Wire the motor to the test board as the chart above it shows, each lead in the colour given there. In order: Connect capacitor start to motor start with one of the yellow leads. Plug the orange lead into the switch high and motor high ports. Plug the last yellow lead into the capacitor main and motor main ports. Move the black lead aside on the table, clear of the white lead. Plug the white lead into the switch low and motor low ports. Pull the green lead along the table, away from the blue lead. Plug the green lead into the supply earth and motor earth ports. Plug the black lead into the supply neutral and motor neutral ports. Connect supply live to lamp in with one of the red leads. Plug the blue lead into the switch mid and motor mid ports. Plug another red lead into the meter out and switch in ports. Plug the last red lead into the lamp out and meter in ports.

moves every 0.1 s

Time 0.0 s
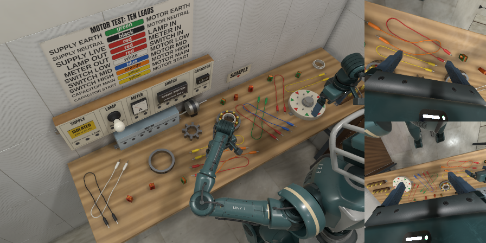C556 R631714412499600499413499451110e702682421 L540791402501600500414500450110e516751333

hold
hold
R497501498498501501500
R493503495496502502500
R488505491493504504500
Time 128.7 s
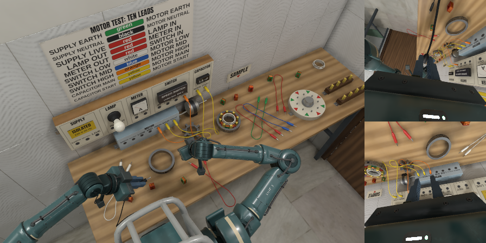C556 R501764398472582550413500451026e590734366 L462749352560572534451500587011e375719282

L494514497
hold
hold
hold
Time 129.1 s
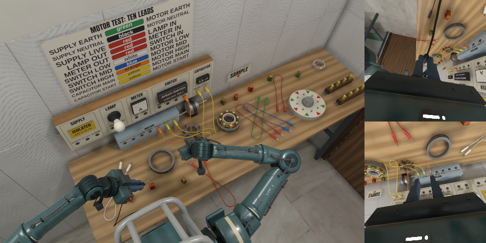C556 R501764398472582550413500451026e590734366 L461752351559574533451500587011e374720282

hold
hold
hold
hold
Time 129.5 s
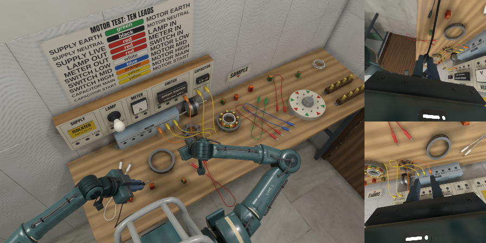C556 R501764398472582550413500451026e590734366 L461752351559574533451500587011e374720282

hold
hold
L499501500
L497508497500500502500
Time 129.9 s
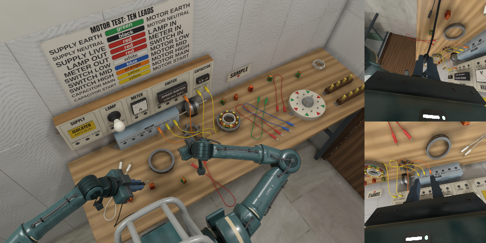C556 R501764398472582550413500451026e590734366 L461753351558574533451500587011e374720282

L494517493499500503500
L490526488498501504500e494505491
L488534486497501505500e493507490
L490538485497501505500e494509493
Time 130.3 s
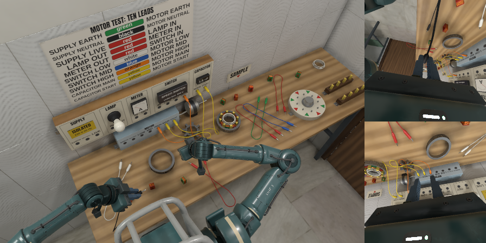C556 R501764398472582550413500451026e590734366 L457765346554579530452499588011e372723278

L495540487497501505500e496509498
L503539492498501504500e500507507
L511538496e505506515
L519536500499501501500
